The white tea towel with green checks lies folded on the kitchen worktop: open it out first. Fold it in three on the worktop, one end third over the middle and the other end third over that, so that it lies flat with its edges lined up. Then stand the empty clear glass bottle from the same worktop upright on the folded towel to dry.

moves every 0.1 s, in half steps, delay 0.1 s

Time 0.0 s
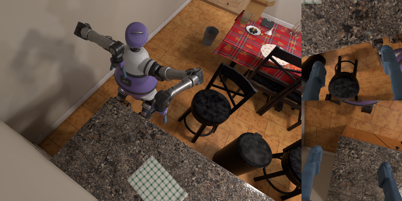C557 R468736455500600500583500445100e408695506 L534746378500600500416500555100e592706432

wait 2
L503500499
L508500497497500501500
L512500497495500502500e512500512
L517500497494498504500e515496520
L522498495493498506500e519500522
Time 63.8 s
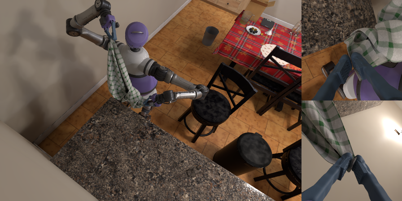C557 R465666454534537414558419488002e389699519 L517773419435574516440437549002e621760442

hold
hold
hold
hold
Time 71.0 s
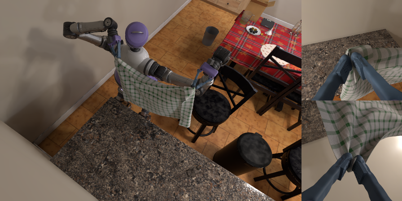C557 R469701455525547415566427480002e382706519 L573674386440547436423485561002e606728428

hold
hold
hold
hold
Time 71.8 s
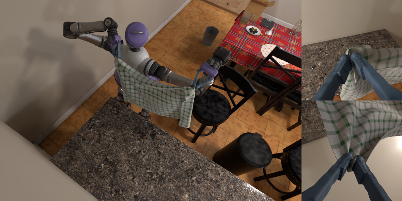C557 R469701455525547415566427480002e382706519 L573674386440547436423485561002e606728428

hold
hold
hold
R500516500504500502500 L506544496498496490500
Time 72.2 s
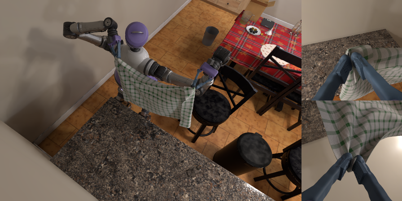C557 R469701455525547415566427480002e382706519 L573674386440547436423485561002e606728428

R500532500507500503500 L510588493497490481500
R501538498507500503500 L513604490496488479500
R501536498508500501500 L512604492497490477500
R498534499508500501500 L511602494497490477500
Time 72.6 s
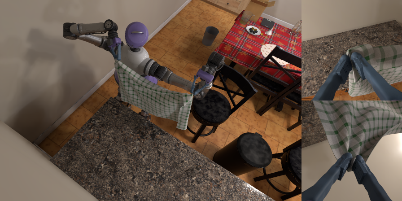C557 R469707455525550417567429477002e382707518 L575689385449551431418495556002e611740429

R498538499510502502500 L509600491497490477500
R492542488508504501500 L502598481498490479500
R484546473506504501500 L492592470498492484500
R468552455504508500500 L474580451500494491500
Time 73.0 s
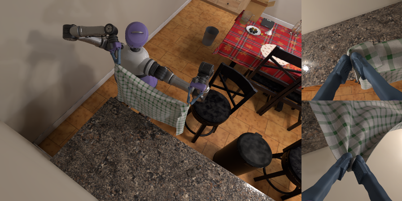C557 R467717453523556421567432471002e380711515 L576714381466557426414512549002e618759437

R457556439505512498500 L460566438502494496500e503522508
R452558430503512497500e483536488 L454558431503496499500
R453558429502512496500e483534488 L453556429503496499500
R454556431502514496500 L454556431
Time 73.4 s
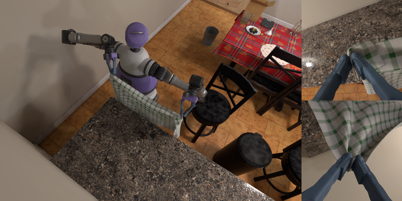C557 R460728441518559421564432464002e378717513 L569727369470559425412514546002e619762438

R452556430503514497500 L454556431501496498500
R453556429503512497500 L454554427501496498500
R452556430502512496500 L452554426503496499500
R452554430502514496500 L451554428503496499500
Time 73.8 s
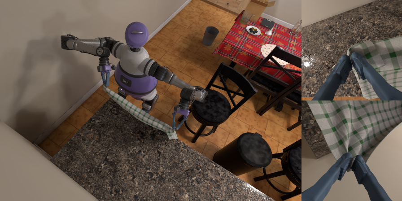C557 R449740426512560421559432457002e375725508 L558740354473561426411515544002e618759436

R453552429502514496500 L451552428500496500500
R451552428502512496500 L454552427500496500500
R451552428503512497500 L452552426503496499500
R450552430503514497500 L450550425503494499500e460466458
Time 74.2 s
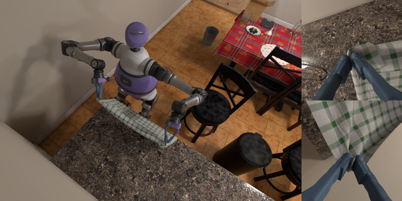C557 R439753410506562421552431450002e375734504 L548753338475563426410514542002e613754429

R453552429502514496500 L452552426
R453552429502514496500 L454548427500496500500
R451550428502512496500 L452552426501496498500
R451552428502512496500 L450550425501494498500
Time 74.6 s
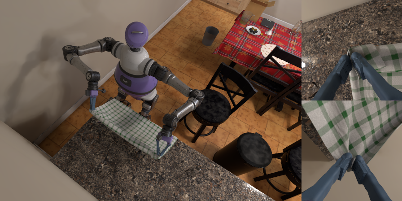C557 R427766392499564423544431442002e379742496 L536766320479565427409514540002e600746416

R451552428502514496500 L450550425503494499500
R451552428503514499500 L450550425e419486451
R453552429501512498500 L452552426501496498500
R457554435502512496500 L456552432501494498500
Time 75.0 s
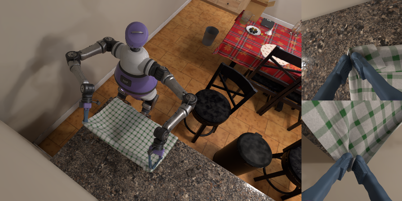C557 R416778375493566425537432437002e386749488 L525778304481567428408515537002e583744405

R460556443502512496500 L459556440
R467556450502512496500 L466556448500496500500
R473558457501512498500 L470556454500496500500
R474558460501510498500 L472556459501496498500
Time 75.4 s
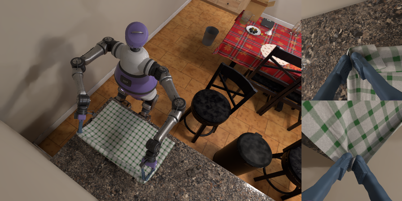C557 R408791363489567427530432433002e395756480 L517791291484568428408515535002e566750399

R475554463501510498500 L475554463501496498500
R486532476501506498500 L484532477
R497508492 L496510494
L502496501
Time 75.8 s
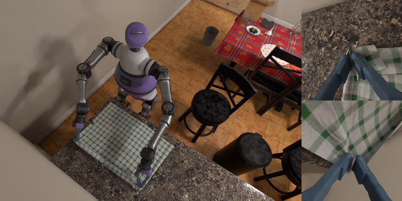C557 R404801357486568428526433431002e403761476 L513801285486569429407516533002e555755397

hold
hold
R500500500
hold
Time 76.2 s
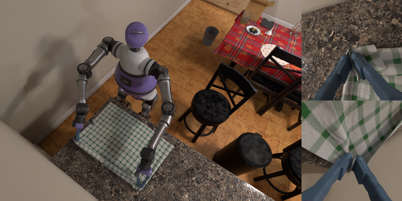C557 R404800357486568428526433431002e403760476 L513800285486568428407516533002e555755397

hold
hold
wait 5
L501500498507468534500
L501500498514436566500e495496502
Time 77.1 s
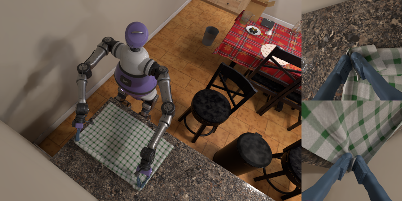C557 R404800357486568428526433431002e403760476 L513800285486568428407516533002e555755397

L500502500517428575500
L497498501515428575500
L500500500516426577500
L500500500516426577500
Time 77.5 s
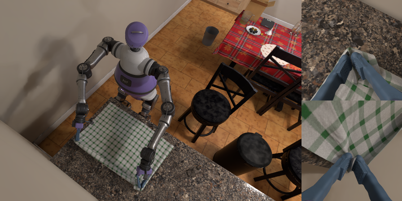C557 R404800357486568428526433431002e403760476 L513800285486568428413457476002e555755397

L500502500516426577500
Re500502500 L500502500516426577500e500498500
L500500500516426577500
L500498500514426576500
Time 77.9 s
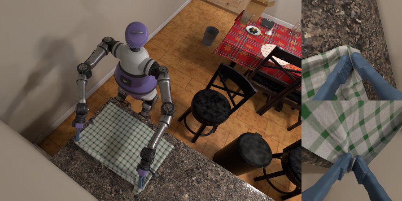C557 R404800357486568428526433431002e403761476 L513800285486569429466429438002e555755397

L500502500514426576500
L500502500514432572500
L500500500511458544500
L500498500504486515500
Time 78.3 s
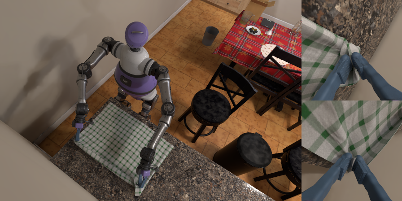C557 R404800357486568428526433431002e403761476 L513800285486568428548441435002e555756397

hold
hold
hold
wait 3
R498500499 L501500498497500501500
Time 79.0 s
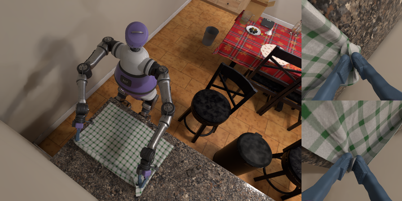C557 R404800357486568428526433431002e403761476 L513800285486569429551443435002e555756397

R493498490493502501500 L496500485489498504500
R486496483486502502500 L491502472478498505500
R481498478481500503500 L487502466473500506500
R481496478480500504500 L487500466473500506500
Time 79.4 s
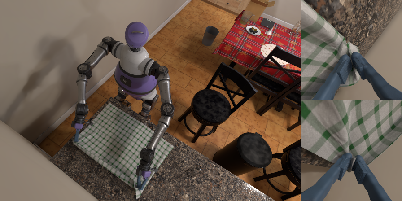C557 R402800354484563424526428436002e403761476 L512800281485560421553438442002e554758397

R483494479480500504500 L489500466473500506500
R485494480483500503500 L490500469473500506500
R488498488 L494500480483500503500
hold
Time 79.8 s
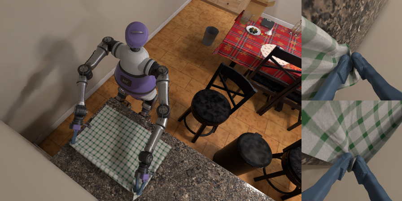C557 R399799350483552416529421445002e403764476 L509800274482543412555430454002e549763397

R497500501498502499500
hold
hold
hold
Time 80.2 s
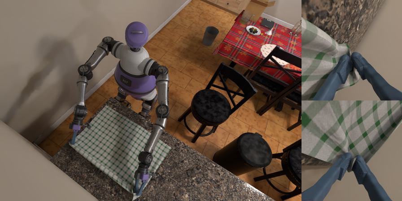C557 R398799350483551416528421446002e404764476 L509800274482543411555430455002e547764397

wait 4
L501500498500500500518
L502498495500500500538
L504494491
L500484491501502498500
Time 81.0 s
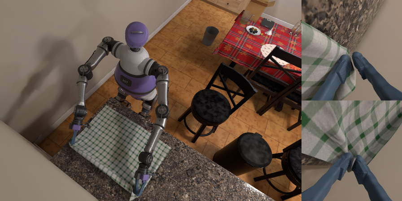C557 R398799350483551416528421446002e404764476 L510800273482543411555430455012e547764397

L501450492504510491500
L501416498507520485500
R502498501 L491414520508528482500
L482434540509528480500
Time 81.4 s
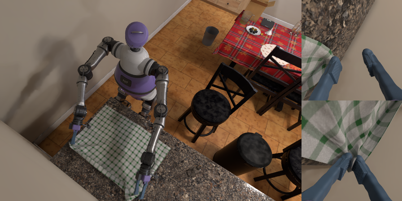C557 R398799350483551416528421446002e404764476 L510787273476547415545428447040e546758396

L475464561509526480500
L466488577508526482504e582472508
L462500590508526482500e574476511
L458504598510526483506e559480511
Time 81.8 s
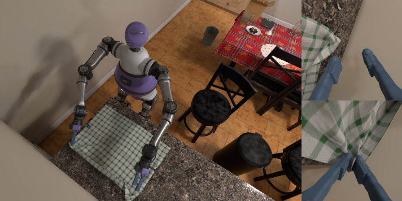C557 R398799350483551416528421446002e404764476 L504780284469555423525426437040e560752397

L458504599511526481500e548482515
L458504599511526481500e536486512
L456504599511526481500e525488509
L456504599511526481503e516486507
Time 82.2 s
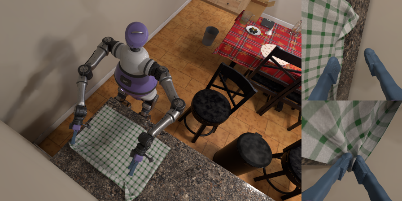C557 R398799350483551416528421446002e404764476 L495780306463565434501429429046e571748400

L456504599511528481500e509488504
L458504599511528481500e505484504
L458504599510526483500
L456504599510526483503
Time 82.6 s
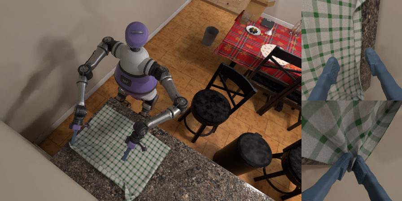C557 R398799350483551416528421446002e404764476 L485781330461576448474437427049e574744402

L455502600511526481500
L458502599511528481500
L458502599511528481500e471478496
L458502599509526480504
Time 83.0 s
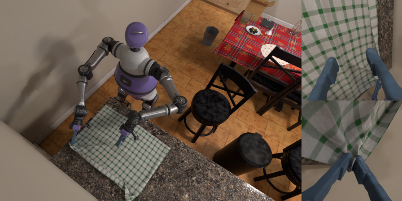C557 R398799350483551416528421446002e404764476 L476781350463584460454446430052e571742401

L458502598509526480500
L458502598511526481500
L458502598510526483500
L460500598510526483503e448476499
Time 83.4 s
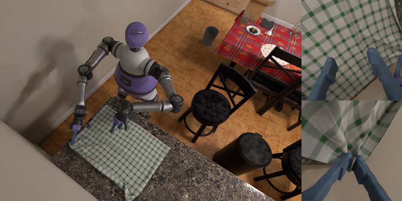C557 R398799350483551416528421446002e404764476 L466781374470592474431461439056e560737400

L460500598511526481500
L460500598511526481500
L459506596510526483500
L460512594508526482500
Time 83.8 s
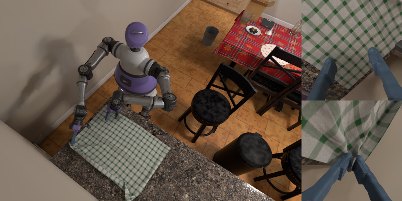C557 R398799350483551416528421446002e404764476 L458781393479597485417474450059e550733400

L460520594509526480500e423488510
L460530594511526481500
L462536590510526483500
L465540587510526483500
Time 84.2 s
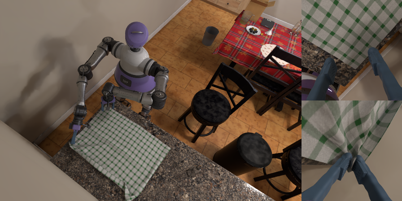C557 R398799350483551416528421446002e404764476 L448787417493600496405492469059e528733403

L475528561508518488500
L489510526502508495500
hold
L501500498
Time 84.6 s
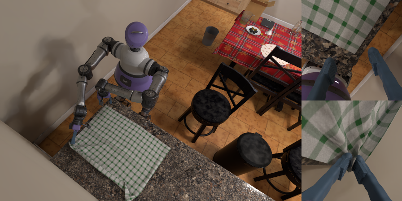C557 R398799350483551416528421446002e404764476 L444791427501600500402501480059e520734404

hold
hold
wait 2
L502534496
L504566495
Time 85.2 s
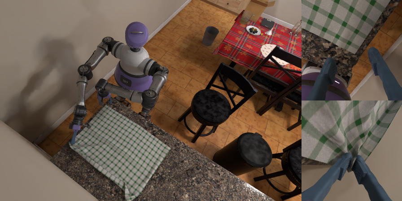C557 R398799350483551416528421446002e403764476 L444792427500600500402500480059e521736404

L502568496e499528493
L501554498e497520497
L499538502e499516497
L500526500500500500486e499514497
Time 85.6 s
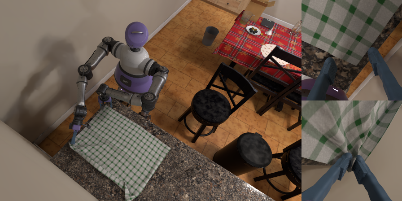C557 R398799350483551416528421446002e404764476 L444805427500600500402500480059e520740403

L499512497e501506498
L498508495500502500490e500500500
L498508495501502498490e500502500
L499508493501498498490
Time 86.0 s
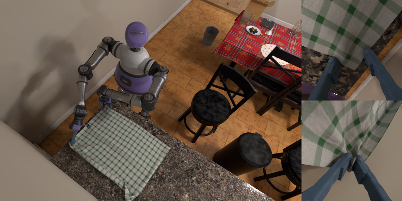C557 R398798350483551416528421446002e404764476 L444807426499600500402499481045e520741403

L499508493501498498490
L498506495501500498490
L499506493501500498490
L499508493501500498490
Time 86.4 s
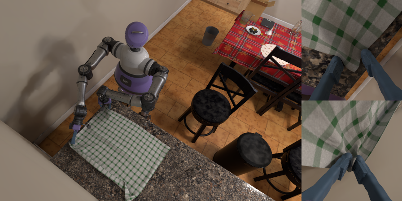C557 R398798350483551416528421446002e404764476 L443807425499600500402499480036e520742403

L500506496501500498490
L501506498501500498490
L501506498501500498490
L501504498501498498490
